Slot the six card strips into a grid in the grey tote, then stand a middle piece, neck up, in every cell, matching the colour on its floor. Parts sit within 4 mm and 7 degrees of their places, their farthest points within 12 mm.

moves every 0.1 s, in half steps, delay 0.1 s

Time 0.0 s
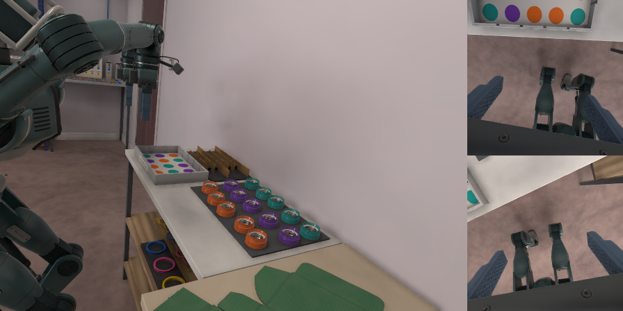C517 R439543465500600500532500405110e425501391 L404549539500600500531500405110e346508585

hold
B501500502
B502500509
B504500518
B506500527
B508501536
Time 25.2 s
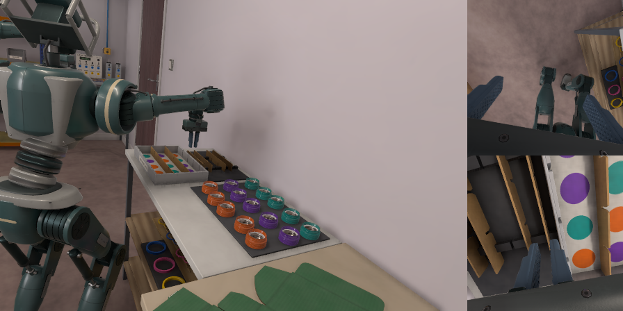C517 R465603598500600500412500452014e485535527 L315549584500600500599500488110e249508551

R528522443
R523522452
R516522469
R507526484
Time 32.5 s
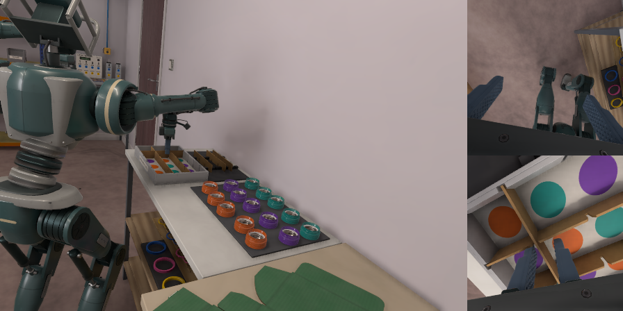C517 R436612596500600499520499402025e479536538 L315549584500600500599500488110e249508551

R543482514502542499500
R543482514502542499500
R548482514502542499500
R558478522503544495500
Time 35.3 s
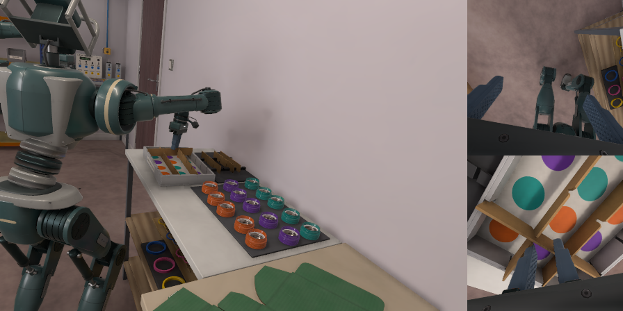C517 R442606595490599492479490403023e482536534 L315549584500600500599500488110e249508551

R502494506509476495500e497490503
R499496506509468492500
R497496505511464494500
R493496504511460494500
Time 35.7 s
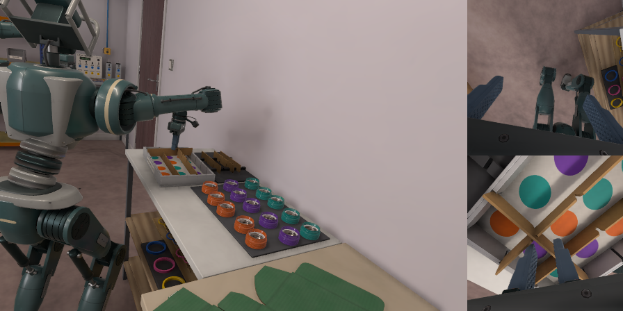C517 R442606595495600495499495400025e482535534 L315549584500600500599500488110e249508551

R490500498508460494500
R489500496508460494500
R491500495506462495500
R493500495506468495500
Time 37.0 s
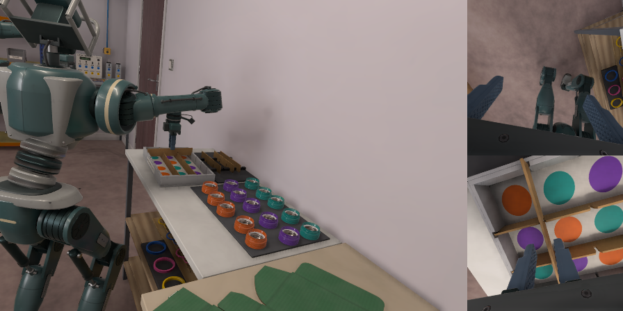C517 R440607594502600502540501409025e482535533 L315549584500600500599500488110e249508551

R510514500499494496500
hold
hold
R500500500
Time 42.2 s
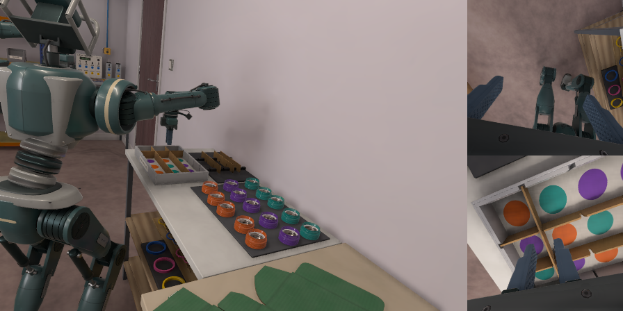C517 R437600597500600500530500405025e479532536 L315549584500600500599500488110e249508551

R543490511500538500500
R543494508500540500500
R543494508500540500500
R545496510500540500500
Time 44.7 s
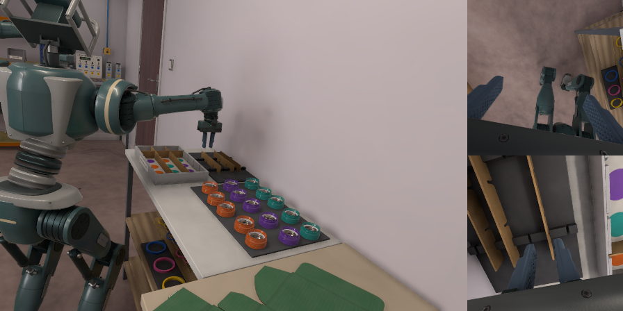C517 R480602607500600499412500452025e482535533 L315549584500600500599500488110e249508551

R507508481
R515516464
R522526448
R527532441
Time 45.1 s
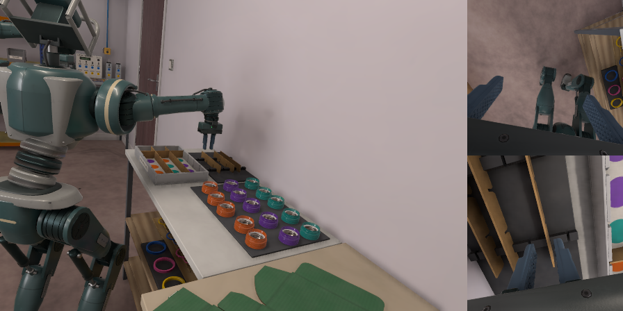C517 R482604602500600500412500452025e485537527 L315549584500600500599500488110e249508551

R523536450
R515536464
R506532482
R502526493
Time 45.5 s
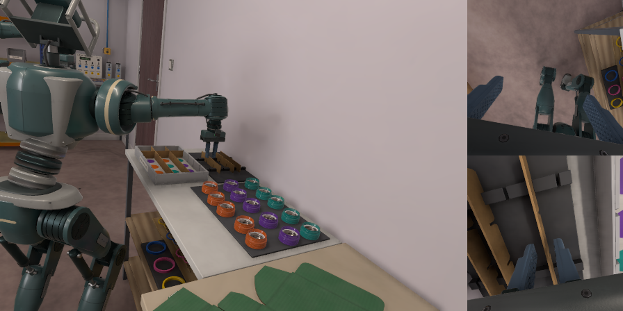C517 R487612593500600500412500452025e489540520 L315549584500600500599500488110e249508551

R502516499
hold
hold
R500500500500500500475
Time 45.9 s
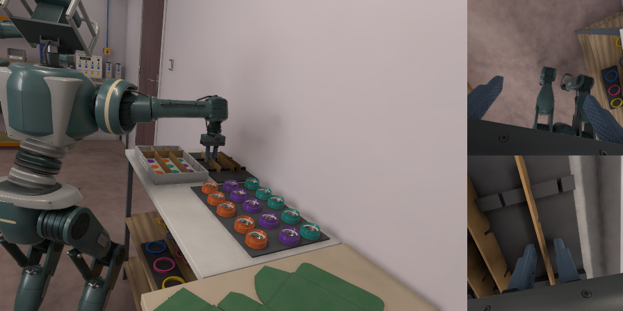C517 R487615593500600500412500452025e489540520 L315549584500600500599500488110e249508551

hold
hold
hold
hold
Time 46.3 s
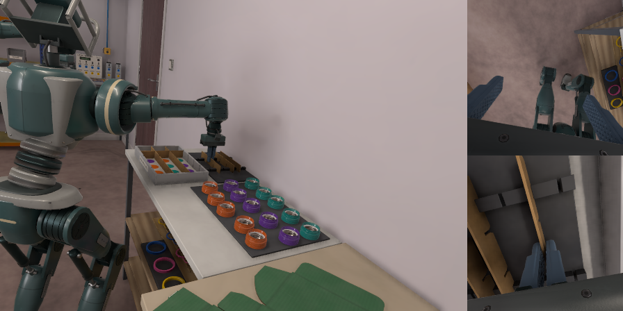C517 R487615593500600500412500452002e489540520 L315549584500600500599500488110e249508551

hold
hold
hold
R498472501
R497444500e501480492
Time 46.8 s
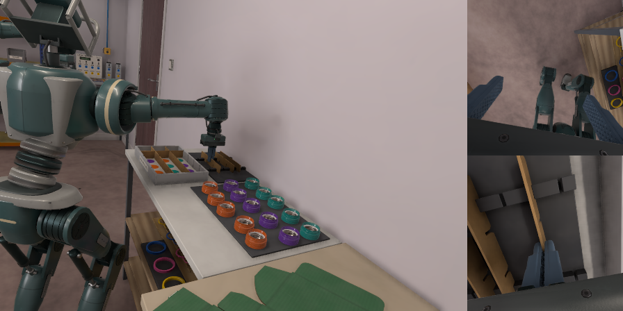C517 R487613593500600500412500452002e489540519 L315549584500600500599500488110e249508551

R487424497501490502500e501472486
R476424494500480500500e501476486
R465444492500470500500e503490487
R458470490500464500500e502496490
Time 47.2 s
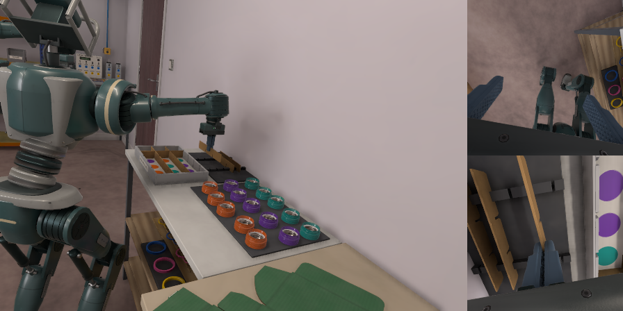C517 R482598592500600500419501441002e489536517 L315549584500600500599500488110e249508551

R456488487498460501500
R456492487498458501500
R454496489500458500500
R456500487500460500500
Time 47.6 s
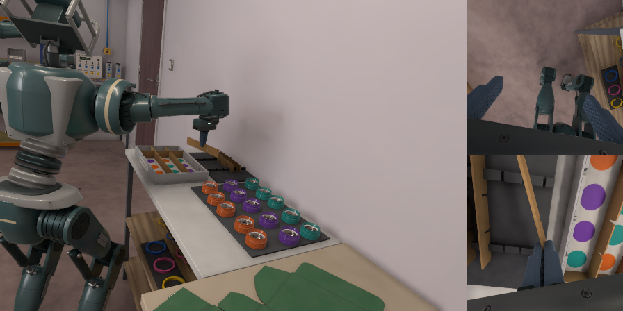C517 R473596589500600500440500420002e489535515 L315549584500600500599500488110e249508551

R456500487500460500500
R454500489498460501500
R454500489498460501500
R454500489500460500500
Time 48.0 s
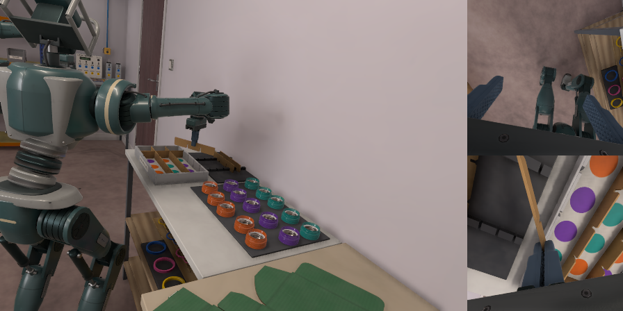C517 R464596586500600500466500406002e489535516 L315549584500600500599500488110e249508551

R454500489500460500500
R455500490500460500500
R457500489500460500500e495488509
R456500487500460503500
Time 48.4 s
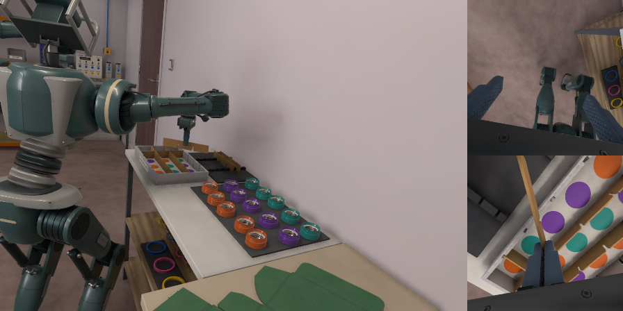C517 R454597584501600500495500400002e489534517 L315549584500600500599500488110e249508551

R456500487500458503500
R454502489500460500500
R454504489500460500500
R454506489500460500500
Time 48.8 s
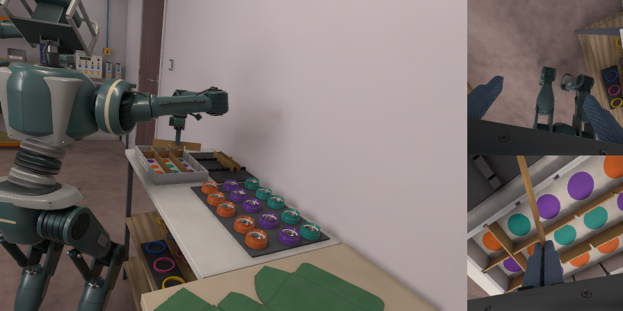C517 R445597581500600500524500403002e488533520 L315549584500600500599500488110e249508551

R460512489500462500500
R465518490500468500500
R476522494498478501500
R486524496500488500500
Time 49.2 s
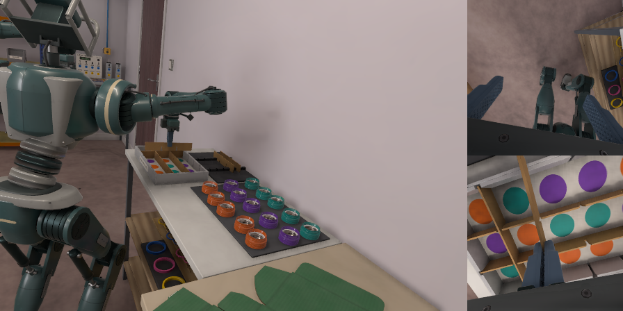C517 R437600579500600500546500411002e486534523 L315549584500600500599500488110e249508551

R494518499500496500500
hold
hold
hold
R502510499
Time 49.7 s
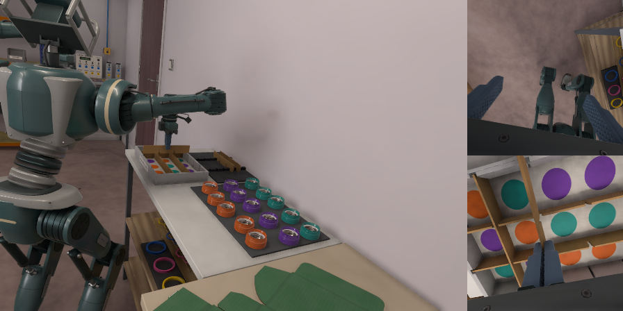C517 R437603579500600500548500412002e486534524 L315549584500600500599500488110e249508551

R503520497
R503524497
R503522500
R500524500
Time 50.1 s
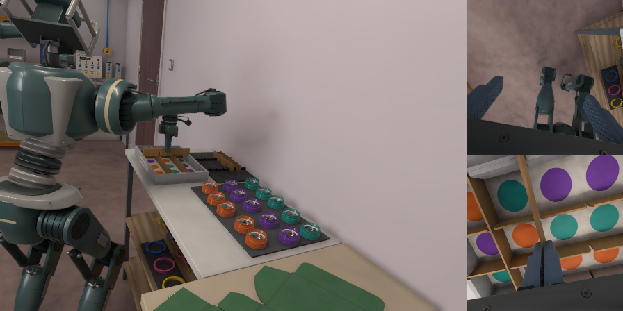C517 R437607579500600500548500412002e486536524 L315549584500600500599500488110e249508551

R500526500500500500500
R500530500e498502507
R500534500
R502532499
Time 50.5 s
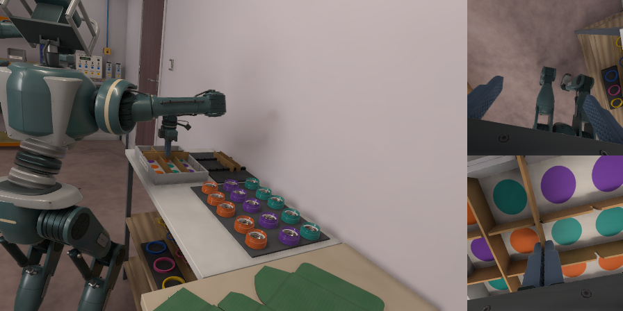C517 R437612579500600500548500412002e486537526 L315549584500600500599500488110e249508551

R500528497
R499518498
R500510500
hold
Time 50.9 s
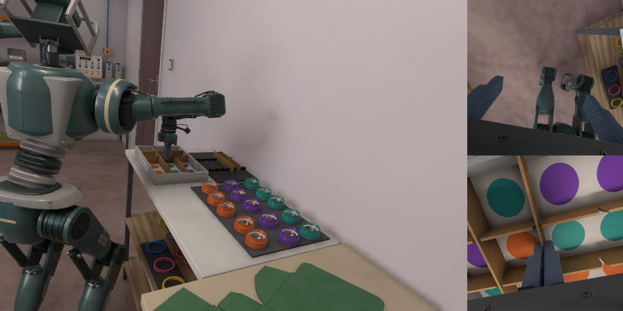C517 R437615579500600500548500412002e486538526 L315549584500600500599500488110e249508551

hold
R500508500500500500523
hold
hold
R500500500
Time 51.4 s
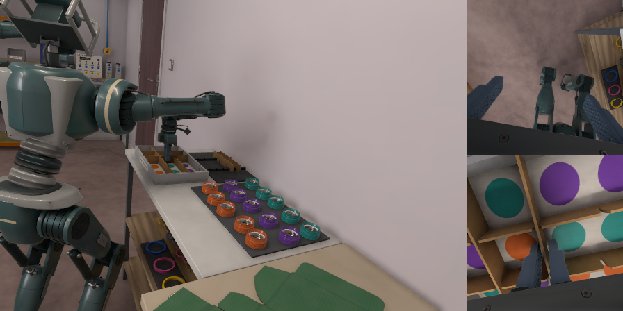C517 R437616579500600500548500412020e486538526 L315549584500600500599500488110e249508551

hold
hold
R500492500
R500476500
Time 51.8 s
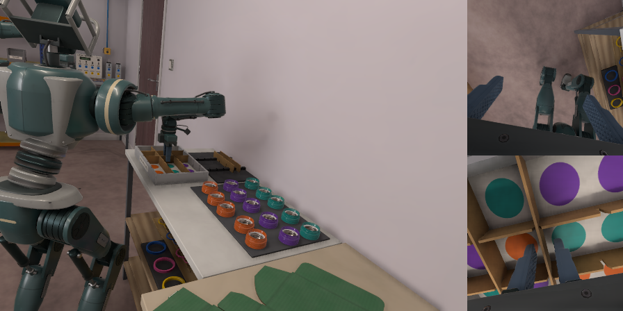C517 R437616579500600500548500412025e486538526 L315549584500600500599500488110e249508551

R500460500
R503446503500502500500
R513442510498510501500
R532448520498524501500
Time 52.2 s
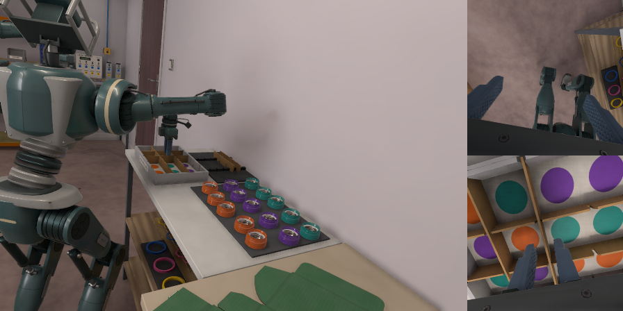C517 R438605580500600500546500411025e487535524 L315549584500600500599500488110e249508551

R546462527500536500500
R551476530500540500500e502490490
R551486530500540500500
R551492530500538500500
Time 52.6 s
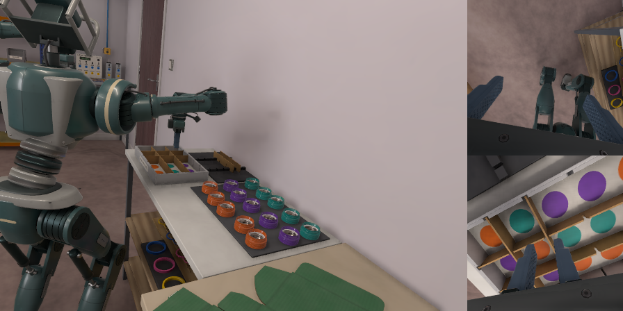C517 R448599586500600500520500402025e487534522 L315549584500600500599500488110e249508551

R553496529499538498500
R553498529500540497500
R551498530502540499500
R551498530502538499500
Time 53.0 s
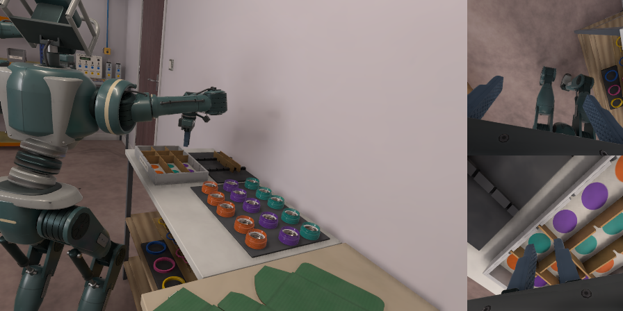C517 R459598592500600500491500400025e487534522 L315549584500600500599500488110e249508551

R551498530500538500500
R551498530500540500500
R551498530500540500500
R551496530502538499500
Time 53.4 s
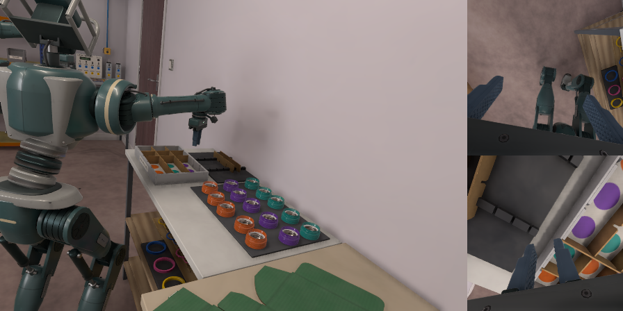C517 R470598599500600500463500407025e486534525 L315549584500600500599500488110e249508551

R551496530502538499500e490492519
R550498529500538500500
R551498530500538500500
R551498530500540500500
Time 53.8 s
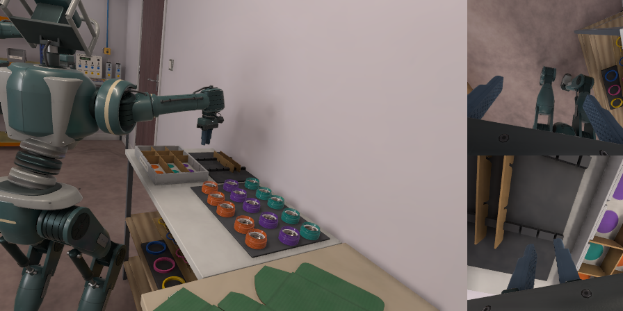C517 R481597605499600500439499421025e483533530 L315549584500600500599500488110e249508551

R551498530500540497500
R550500529500538497500
R547506529502536499500
R544512525502532499500
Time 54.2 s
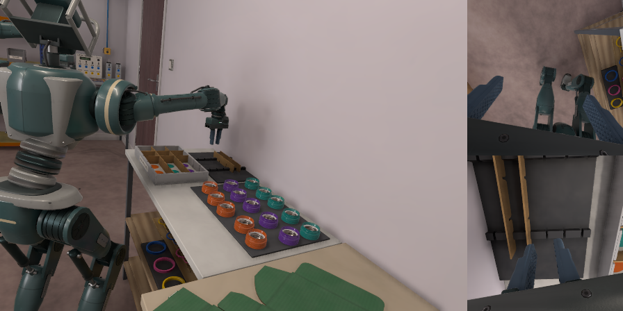C517 R491598611500600500419500441025e479535537 L315549584500600500599500488110e249508551

R534518519500526500500
R520522512500516500500
R509520505
R504512502
